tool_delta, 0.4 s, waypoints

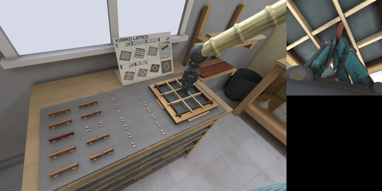R 294 537 587, 0 100 0, 95 0 -32, 7. Base. Camera 621, 6 72 69, 100 -8 0

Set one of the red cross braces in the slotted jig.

R501499506500500500493 B500500500
